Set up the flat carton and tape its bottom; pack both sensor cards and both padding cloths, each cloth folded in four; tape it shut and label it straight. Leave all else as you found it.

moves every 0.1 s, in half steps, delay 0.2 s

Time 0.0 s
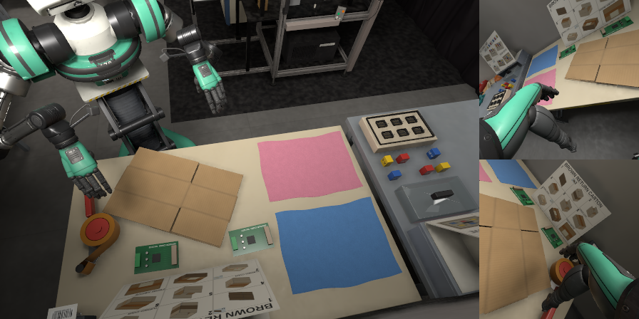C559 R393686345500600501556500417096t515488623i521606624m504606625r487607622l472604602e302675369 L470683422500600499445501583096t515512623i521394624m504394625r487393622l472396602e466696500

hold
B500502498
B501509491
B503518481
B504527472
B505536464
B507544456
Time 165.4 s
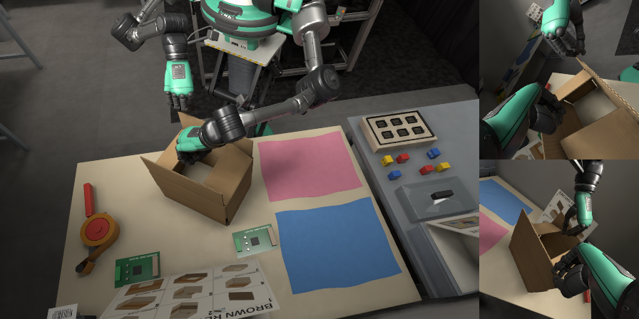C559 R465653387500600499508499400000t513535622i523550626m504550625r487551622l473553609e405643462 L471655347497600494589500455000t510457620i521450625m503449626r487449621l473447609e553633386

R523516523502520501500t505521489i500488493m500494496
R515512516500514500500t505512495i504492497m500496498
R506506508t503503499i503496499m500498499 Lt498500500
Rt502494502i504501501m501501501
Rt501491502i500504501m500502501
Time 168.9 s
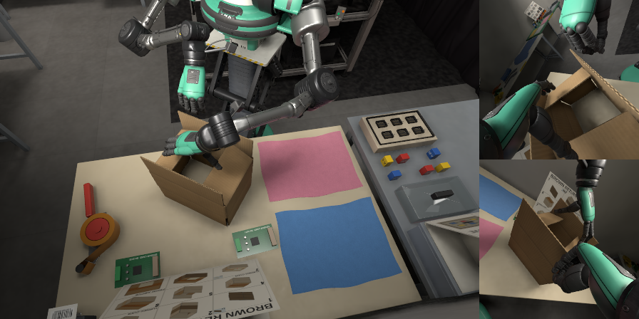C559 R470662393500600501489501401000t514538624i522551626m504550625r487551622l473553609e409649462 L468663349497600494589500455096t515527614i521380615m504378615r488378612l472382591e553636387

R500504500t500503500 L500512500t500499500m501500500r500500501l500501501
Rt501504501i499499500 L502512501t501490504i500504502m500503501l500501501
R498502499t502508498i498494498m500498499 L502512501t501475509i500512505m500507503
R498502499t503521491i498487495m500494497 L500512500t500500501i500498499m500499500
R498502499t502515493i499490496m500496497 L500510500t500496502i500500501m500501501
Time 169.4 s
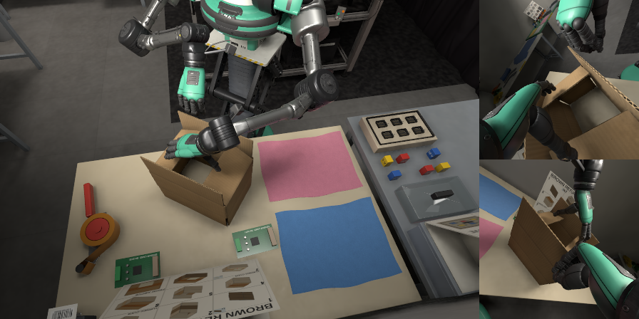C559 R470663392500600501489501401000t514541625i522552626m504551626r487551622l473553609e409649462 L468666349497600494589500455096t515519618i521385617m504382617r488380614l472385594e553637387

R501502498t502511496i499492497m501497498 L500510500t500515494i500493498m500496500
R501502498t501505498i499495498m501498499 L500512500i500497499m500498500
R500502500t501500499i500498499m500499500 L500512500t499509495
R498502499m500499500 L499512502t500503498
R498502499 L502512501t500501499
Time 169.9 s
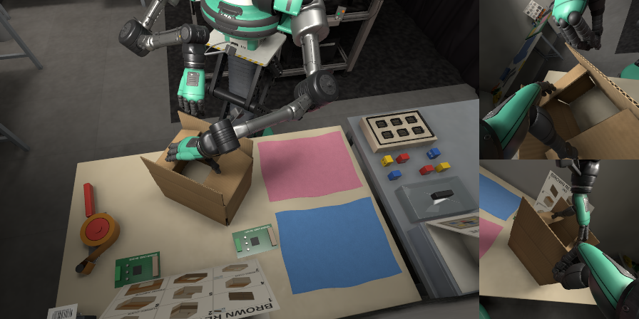C559 R470664392500600501489501401000t514543624i521551626m504550625r487551622l473553609e409650463 L468670349497600494589500455096t516523617i521382617m504381618r488380614l472385594e553638388

R498502499 L502512501
R498502499 L500512500
L500512500m500501500
R498502499 L500512500
R500502497 L500512500
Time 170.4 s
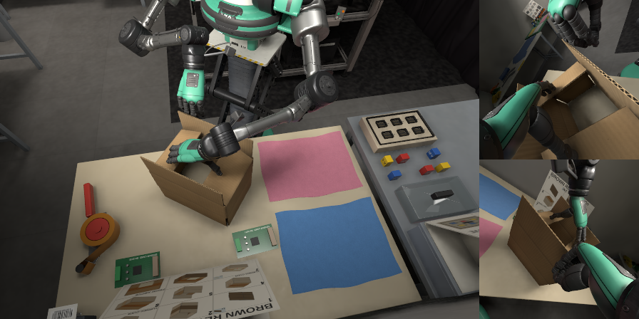C559 R470665392500600500489500401000t514541623i522551626m504549625r487551622l473553609e409650463 L468673349497600494589500455096t515525615i521382616m504380618r488380614l472385594e554639388

R500502497 L500514500
R500502497 L500514500
L500514500
R498502499 L500514500
R497504497 L500514500
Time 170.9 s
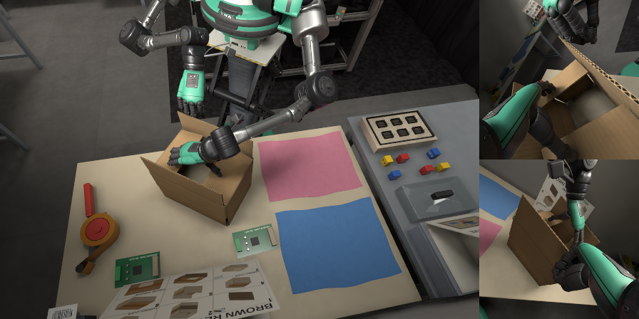C559 R470665391500600500489500401000t514541623i522551625m504549625r487550622l473553609e409650463 L468675349497600494589500455096t515525615i521382616m504381617r488380614l472385594e554641388

L500514500
L500514500t500501501
R500504497 L501514498
R498504496 L500514497
L498516499t498500500m500499500
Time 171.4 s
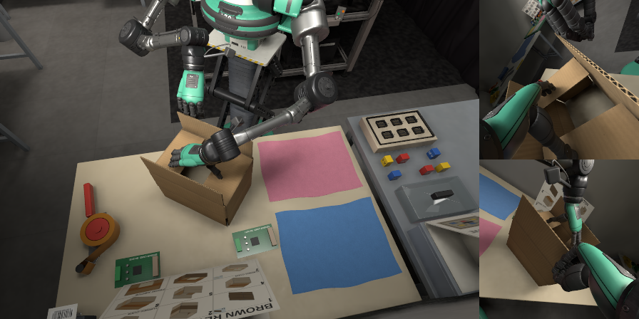C559 R469665391499600500489500401000t514541623i522551625m504549625r487550622l473553609e409650463 L468678349497600494589500455096t515525616i521382616m504381617r488380614l472385594e554642389

L500514500
R498502496 L500512500
L501508498t498499500
Rt501504500i499497499
Lt499499500m501500501
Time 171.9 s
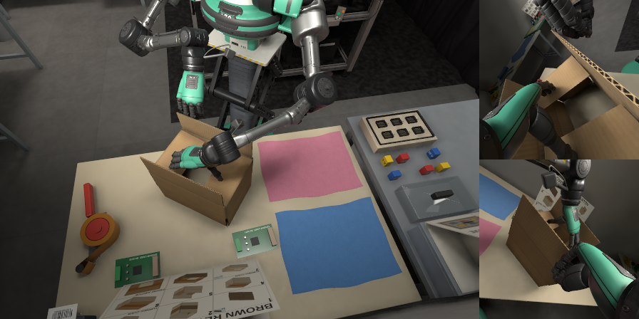C559 R469665390499600500489500401000t514541623i522551626m504549625r487550622l473553609e409650463 L468681349497600494590500455096t514526616i521382616m503381617r488380614l472385594e554642389

L500504500t500499500
Lt501499499
Rt501503499 Lm502500500
Ri500497499 Lt502499500
hold
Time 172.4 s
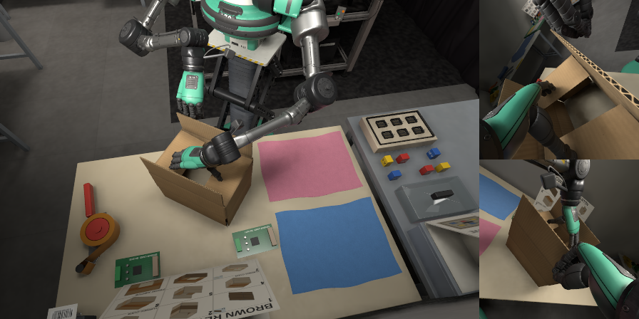C559 R469665390499600500489500401000t514542624i521551626m504550625r487550622l473553609e409650463 L468681349497600494590500456096t514525615i521382616m503380618r488380614l472385594e554643389

Lt502500500m501501500
R498502499
R497502495
R495502490 Lt502501500m501501501
R494502489 Lt503501500
R494502489
R493502486501498498500 Lt502500500
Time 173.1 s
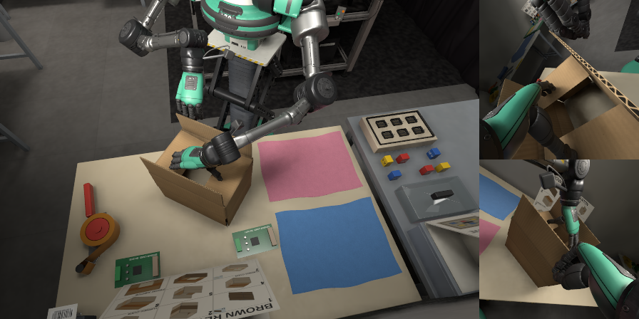C559 R469665389499600500489500401000t514542624i522551626m504550625r487550621l473553609e409650463 L468681349497600494589500455096t515525615i521382616m504381617r488380614l472385594e554643389

R493502486 Lm501501500
R493500486
R495500488 Lm500501500
R495500488
R495500488 Lt501500501
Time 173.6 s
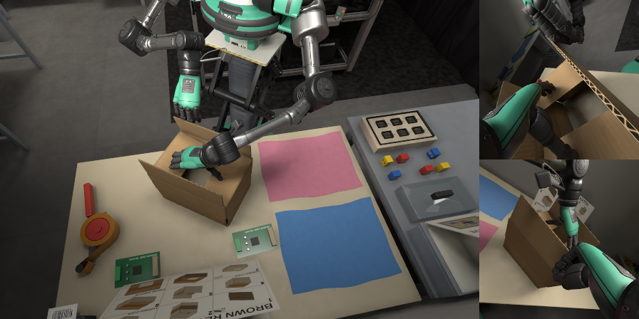C559 R467665386500600500489500401000t514542624i522551626m504549625r487549621l473553609e409649462 L468681349497600494589500455096t516525615i521382616m504381617r488380614l472385594e554643389

R493500486
R495500488
R495500488
R496500486
R495502485 Lm501500501
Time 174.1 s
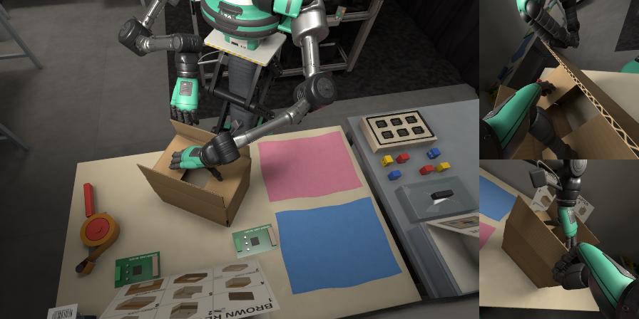C559 R466666384500600500489500401000t514542624i521551626m504549625r487550622l473553609e409649462 L468681349497600494589500455096t514525616i521382616m504381617r488380614l472385594e554643389

R493502486
R495502488
R493502486t500502498
R493502486
R493502486t500503499e497492497 Lt502499500
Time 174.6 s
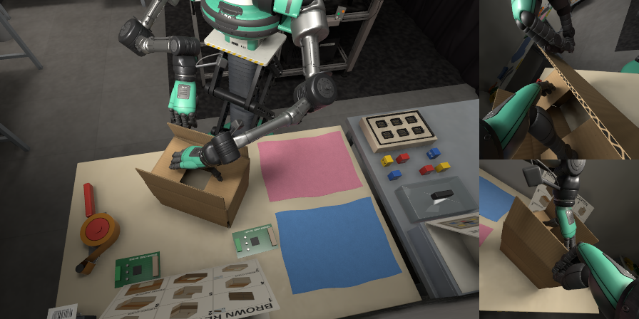C559 R465666381500600500489500401000t514542624i521551626m504549625r487550622l473553609e410648461 L468681349497600494589500455096t515525616i521382616m504381618r488380614l472385594e554643389

R496502486 Le497508503
R496504486 Lt503499500m502501500
R496504489501500498500
R495504488
R495506488
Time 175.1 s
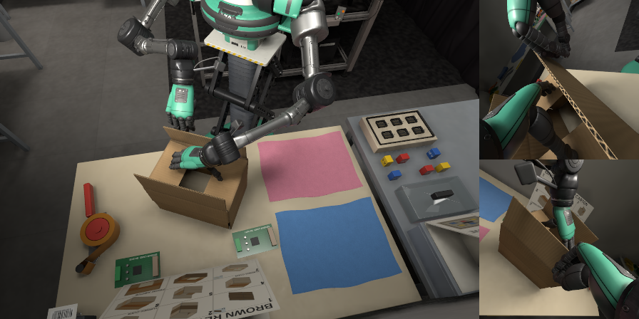C559 R463666378500600500489500401000t514541624i521551626m504548625r487551622l473553609e409647460 L468681349497600494589500455096t515525616i521382616m504381618r488380614l472385594e553643390

R495506488 Lt502500500
R495506488500500500500
R496504489 Lm500499500
R498504490
R498504493
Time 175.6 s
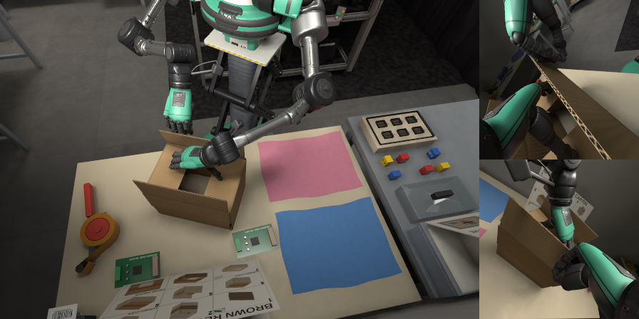C559 R462667375500600500489500401000t514541624i521551626m504548625r487551622l473553609e410647460 L468681349497600494589500455096t515525616i521382616m505381618r488380614l472385594e553643390

Lt501500500
hold
hold
Lm500501500
hold
Rt501503499
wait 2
R502498504m500501500 L500492500
R502496510t500501500i500500499m500503500r500502500l500501500 L500482500
R502490513t500495500i500508501m500508501r500507500l499506500 L500468497
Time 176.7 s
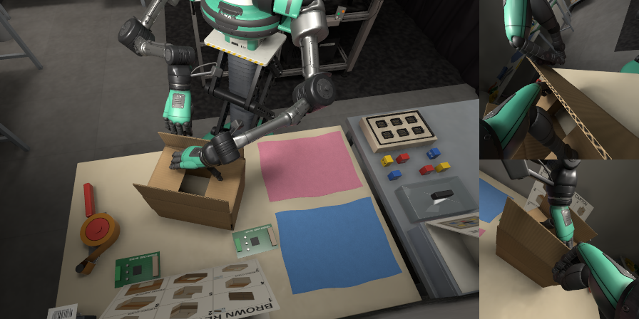C559 R461668375500600500489500401000t514541624i521551626m504548625r487551622l473553609e410647460 L468681349497600494589500455096t515525616i521382616m504381617r488380614l472385594e553643390

R502484513t500497500i500504500m500505500r500504500l500504500 L500460497
R501478508500502500500t501492500i499508500m500510500r500508500l500508500 L500456497t500501500
R497474503500504500500t501497501i500502500m500506500r500503500l500503500 L498456496t499500500
R493468496500506500500t500493501i500507500m500510500r500507500l500507500 L497456492
R488464492500506500500t500497500i500503500m500503500r500503500l500503500 L495456488m500499500
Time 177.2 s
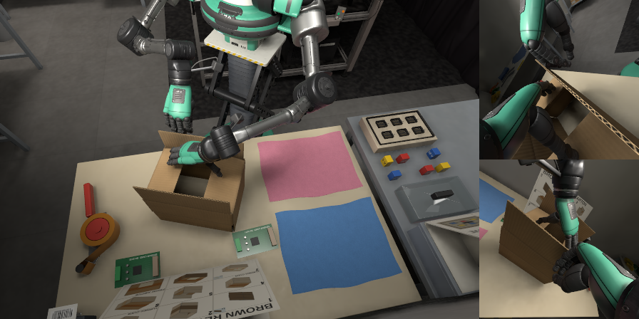C559 R462665377500600500489500401004t515537624i521556626m504556625r487557622l473558609e409647460 L468673348497600494589500455096t516525616i521381616m504382617r488380614l472385594e553641388

R487462491500506500500t500493500i500508500m500506500r500508500l500508500 L496456483
R487464491502506501500t500498500i500502500m499500500r500502500l500502500 L496458483
R488470490502508501500t500494500i500506500m500505500r500506500l500506500 L497460482
R488480490500506500500t500493500i500506500m500506500r500506500l500506500 L500464479
R491490486 L500466476
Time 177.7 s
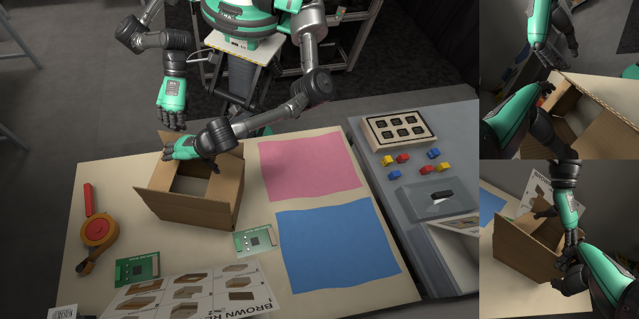C559 R459656375500600500483500401021t515529624i521565626m504565625r487565622l473567609e410642457 L467662345497600494589500455096t515525616i521381616m504381618r488380614l472385594e549635386

R492496485500502500500 L500470473
R494498482 L502472470
R496498480500500500500 L503474469
R497498479 L505476467
R499498480 L505480470
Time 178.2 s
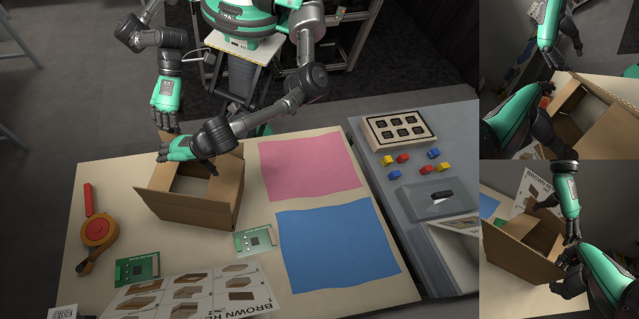C559 R457653372500600501480501402033t515523624i521571626m504571625r487571622l473573609e411640455 L467654339497600494589500455096t515525616i521381616m504381618r488380614l472385594e544628385

R499498486 L504486477
R498500490 L503490484
R500500494
L500498497
hold
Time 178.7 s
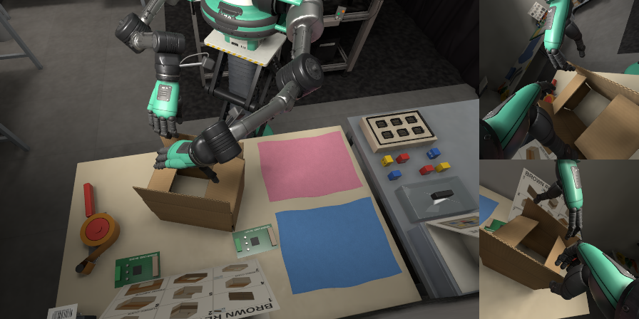C559 R456653367500600501480501402033t515523624i521571626m504571625r487571622l473573609e413639453 L468650332497600494589500455096t515525616i521381616m504381618r488380614l472385594e538622384

hold
R498506499
R498514496500498500500t500501500
R498522493498496499500
R500526494497496500500t500504500i500496500m500497500r500497500l500497500
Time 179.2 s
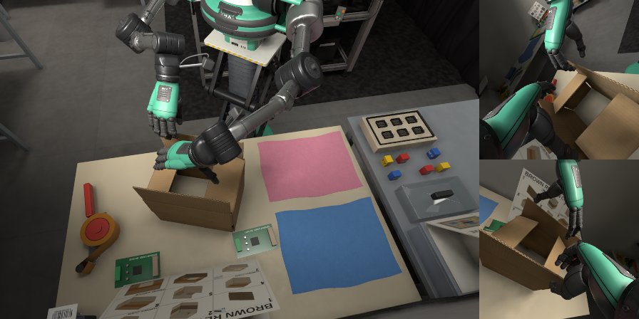C559 R456654367500600501480501402033t515523624i521571626m504571625r487571622l473573609e413639453 L468649331497600494589500455096t515525616i521381616m504381618r488380614l472385594e537622384

R500526497t501505499i500497499m500499500e493506508
R500524500t501514497i500492498m500497499r500496500l500496500
R500518500t500502500i500498500m500496500r500497500
R500514500t501508498i500495499m500497499
R500506500t499495502i500501501m500499501
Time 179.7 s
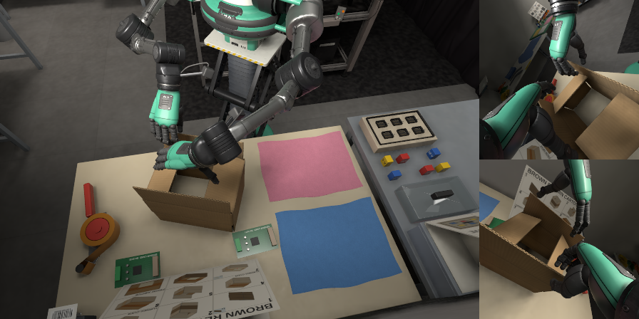C559 R456660365500600500482500402023t515529623i521566625m504569625r487568622l473570609e412641455 L468649331497600494589500455096t515525616i521381616m504381618r488380614l472385594e537622384

Rt500502500i500498500m500499500
Rt499495502i500502501
hold
hold
Rt500498500
Rt500507500i500495500m500496501r500495500l500495500
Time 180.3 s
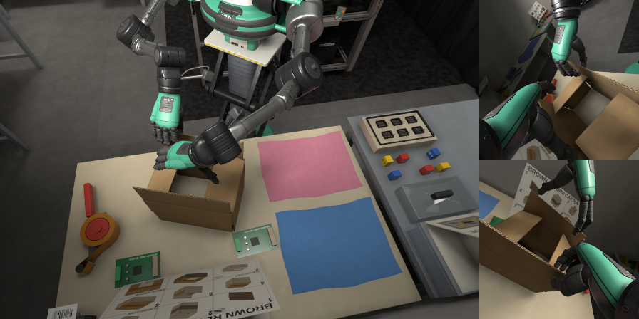C559 R456662365500600500482500402021t515529625i521565625m504566625r487566622l473569609e412642455 L468649331497600494589500455096t515525616i521381616m504381618r488380614l472385594e537622384

Rt500507500
Ri500494500m500495500r500494500l500495500
Rt500506500i500494500m500494500r500494500l500495500
Rt500506500i500494500m500494500r500494500l500495500
Rt500506500i500494500m500494500r500494500l500495500
Rt500500499i500494499m500494499r500494500l500495500
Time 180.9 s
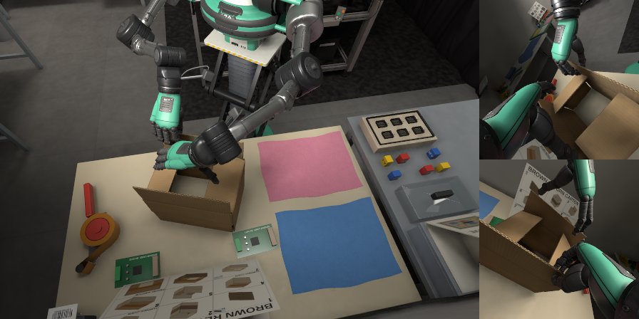C559 R456662365500600500482500402008t515536625i521559626m504560626r487559622l473563609e412642455 L468649331497600494589500455096t515525616i521381616m504381618r488380614l472385594e537622384

Rt501506498i500497499m500498499r500493500l500493500
Rt502515495i499495498m500498499r501497499l500493500
Rt503524491i499493497m500498498r501497499
Rt503526490i499491496m500496498r501496498l500499499
Rt502523490i499488495m501495497l500498499
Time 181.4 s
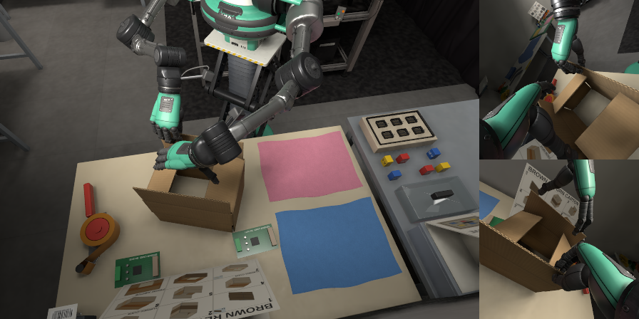C559 R456662365500600500483500402000t515538625i521553625m504554625r487553623l473553609e412642455 L468649331497600494589500455096t515525616i521381616m504381618r488380614l472385594e537622384

Rt502522491m501494497l500499500
Rl500500501
Rl501499500
R502498504500502500500
R505498510500508500500
R510498516500514500500
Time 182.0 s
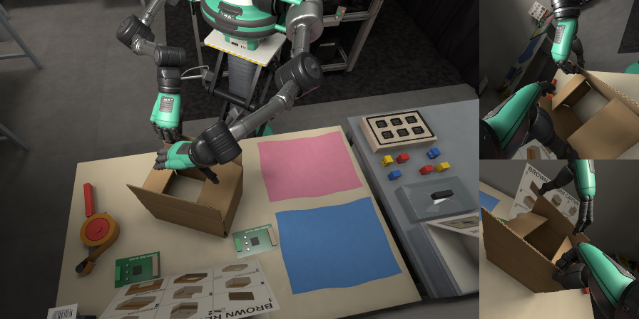C559 R456662365500600500483500402000t515541624i521555626m504554625r487552622l473551610e412642455 L468649331497600494589500455096t515525616i521381616m504381618r488380614l472385594e537622384

R514498523500518500500
R516498527500520500500
R517498526500522500500
R516498524502522501500e509496492
R516498524502522501500t501521491e502484491
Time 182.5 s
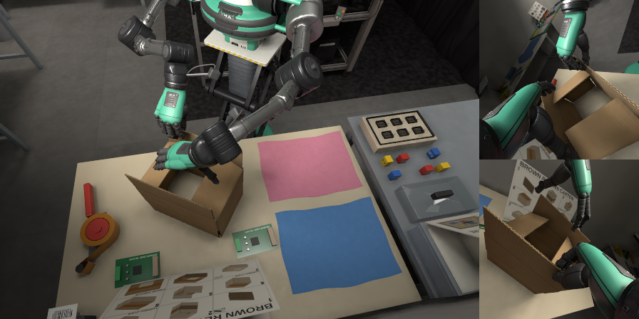C559 R458661370500600499471499404000t516541625i521555626m504554625r487552622l473551609e413643455 L468649331497600494589500455096t515525616i521381616m504381618r488380614l472385594e537622384

R517498523500522500500e499476489
R517500523500522500500e499474489
R517500520500520500500e503478487
R514498517501518498500e505482488
R511498515503516500500e506486490
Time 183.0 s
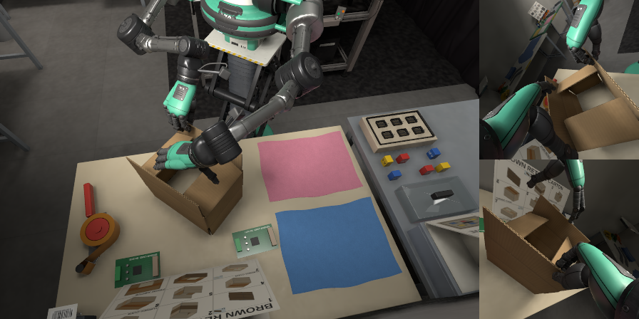C559 R463662376500600499452499412000t515541624i521555626m504554625r487552622l473551609e414640453 L468650331497600494589500455096t515525616i521381616m504381618r488380614l472385594e537621384

R508498509502512501500e505484491
R506498505500506500500e502488494
hold
R499500502500502500500
hold
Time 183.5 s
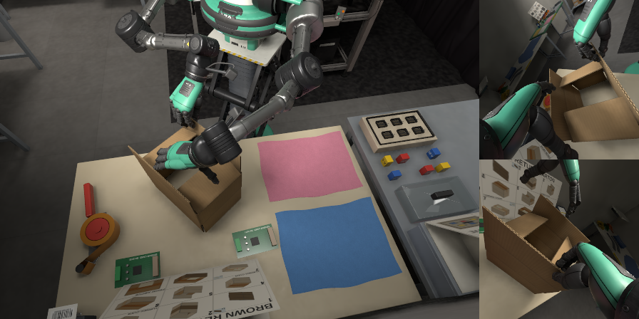C559 R465661379500600500442500418000t515541624i521555626m504554625r487552622l473551609e415636451 L468649331497600494589500455096t515525616i521381616m504381618r488380614l472385594e537621384

hold
Rt500511496i500493497m500498499r500498499
Rt500499500i500499500m500499500r500500501
Ri500501500m500501500r500501500l500501500
Rt500499500i500502500m500502500r500502500l500502500
Rt500499500i500503500m500503500r500503499l500503500
Rt500498500i500503500m500503500r500504500l500504500
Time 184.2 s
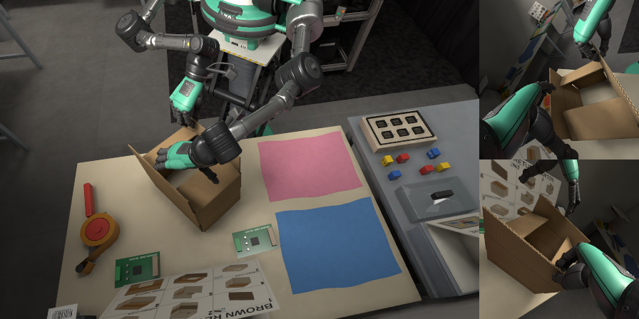C559 R465662379500600500441500419001t516539625i521556626m504554625r487552623l473551609e415636451 L468649331497600494589500455096t515525616i521381616m504381618r488380614l472385594e537622384

Rt500492499i500507500m500508500r501508499l499512500
Rt500487499i500512499m500513500r500512500l499516500
Ri500509499m500510500l500510500
Ri500505500r500509500l500509500
hold
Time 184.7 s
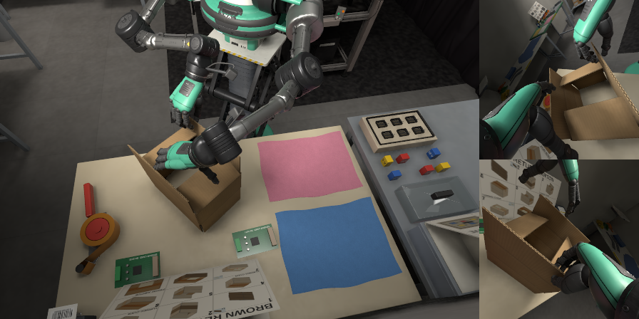C559 R465662379500600500441500419017t515532624i521564626m504563625r488561621l472563609e415636451 L468649331497600494589500455096t515525616i521381616m504381618r488380614l472385594e537622384

hold
Rl500501500
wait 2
R502494501e504504501 L500492500
R502480501e516510506 L500480500e502476501
R502464501e526508510 L502462501e502456504
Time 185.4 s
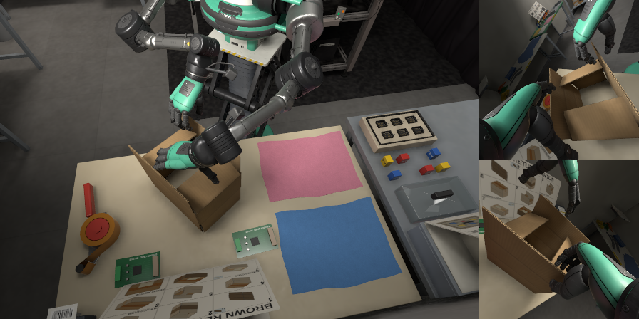C559 R465662379500600500441500419029t515525624i521569626m504569625r488570622l472572609e415636451 L468649331497600494589500455096t515525616i521381616m504381618r488380614l472385594e537622384

R500450503e531498511 L502448501e502442504
R500450503r500499500e529492509 L500448503e499440504
R502458501e525488508 L500456500e499448504
R498466499e522486508 L500464500e499456504
R498466499e521484510 L498466499e499458504
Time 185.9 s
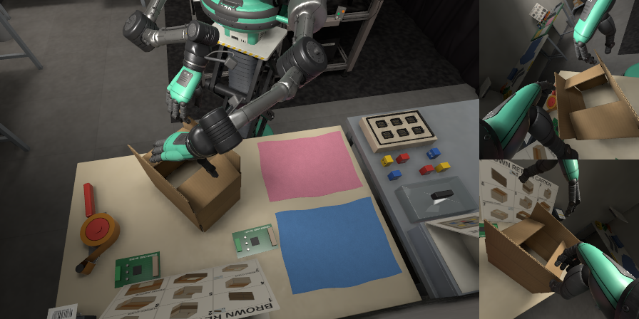C559 R465652379500600500442500419029t515525624i521569626m504569625r488570622l472572609e421636452 L468639331497600494589500455096t515525616i521381616m504381618r488380614l472385594e537610385

R500464500e525486511 L498466499e499456504
R502466501e529490512 L500468500e499454504
R502480501e531498516 L502478501e500462503
Re524506513
R500502500
